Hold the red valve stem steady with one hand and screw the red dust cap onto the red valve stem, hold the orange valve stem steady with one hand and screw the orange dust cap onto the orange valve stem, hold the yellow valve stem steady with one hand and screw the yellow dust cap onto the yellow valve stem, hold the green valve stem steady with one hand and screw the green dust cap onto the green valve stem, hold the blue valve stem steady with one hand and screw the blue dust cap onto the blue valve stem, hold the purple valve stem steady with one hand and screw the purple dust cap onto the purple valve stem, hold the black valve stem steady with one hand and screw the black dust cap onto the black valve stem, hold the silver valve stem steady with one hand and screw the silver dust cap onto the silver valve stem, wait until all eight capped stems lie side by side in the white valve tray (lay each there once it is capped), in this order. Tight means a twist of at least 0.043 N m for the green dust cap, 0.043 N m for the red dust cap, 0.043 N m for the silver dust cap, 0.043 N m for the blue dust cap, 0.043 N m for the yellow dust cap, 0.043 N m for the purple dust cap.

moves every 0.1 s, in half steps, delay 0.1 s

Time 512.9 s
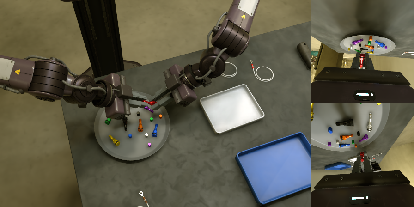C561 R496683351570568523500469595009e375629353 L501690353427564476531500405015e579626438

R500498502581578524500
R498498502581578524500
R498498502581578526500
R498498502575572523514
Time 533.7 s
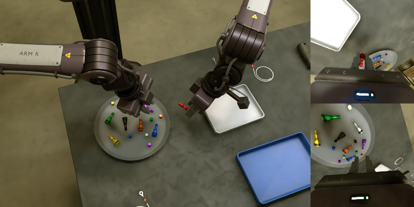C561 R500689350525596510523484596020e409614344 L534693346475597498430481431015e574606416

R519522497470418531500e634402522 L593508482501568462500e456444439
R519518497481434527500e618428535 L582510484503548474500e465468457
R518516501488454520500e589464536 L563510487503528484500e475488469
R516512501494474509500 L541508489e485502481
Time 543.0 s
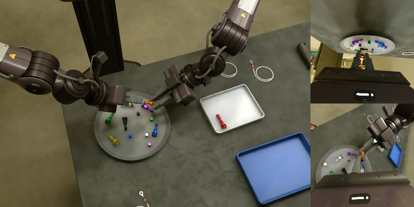C561 R492679350569569523571442460009e378594348 L501690353427564476532500405015e580622437

hold
hold
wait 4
R496500501 L496500501
hold
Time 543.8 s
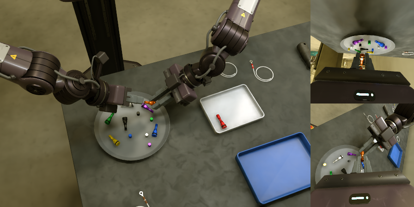C561 R492679350569569523571442460009e378594348 L501690353427564476532500405015e580623437

hold
hold
R502502502
R504504503
R508506503502498500500
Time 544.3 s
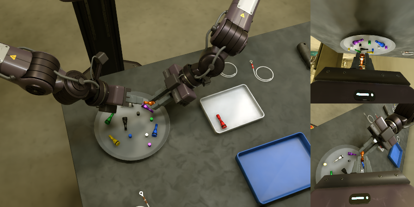C561 R492679351569568523571442460009e378595348 L500690353427564476532500405015e580623437

R507508505
R505508505
R505506505
R503504505
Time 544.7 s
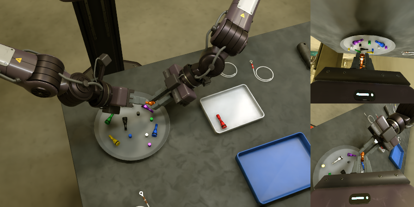C561 R494681351569568525572443460009e381596347 L501690353427564476532500405015e580623437

R504502503
R504502503
R502502502
R502502502
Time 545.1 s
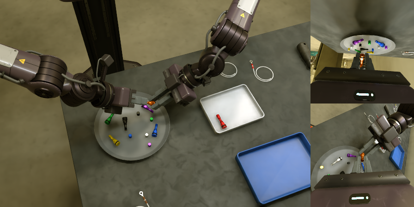C561 R495682352569568525571443460009e381596347 L501690353427564476532500405015e580623437

R500500502506506501500
R500500502535534510500
R500500502565564522500
R500500500576578528500
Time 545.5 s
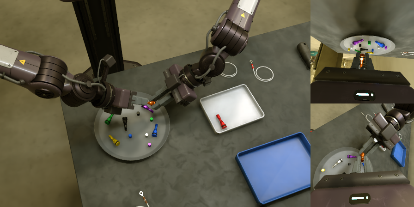C561 R495682352569568525565456438009e380600347 L501690353427564476532500405015e580623437

R500500500578580528500
R500500500581578526500e493528503
R500502502581578526500
R500502502580580528500
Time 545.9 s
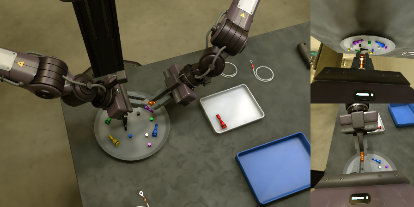C561 R495682351569568525517518403009e378606347 L501690353427564476532500405015e580623437

R500500502580580528500
R500500502578578528500
R500502502579578526500e497524504
R500502502581580526500
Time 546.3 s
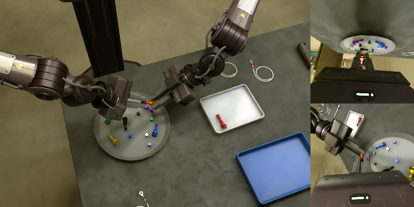C561 R495682351569568524455566440009e376612348 L501690353427564476532500405015e580623437

R500502502580578528500
R499502504580578528500
R499502504580580528500
R499502504578578528500
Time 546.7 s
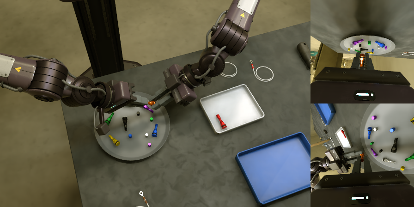C561 R495683351569568524428565523009e375618350 L501690353427564476532500405015e580623437

R499500504579578526500e503522505
R499500504581578526500
R499500504581578526500
R501502504580578528500
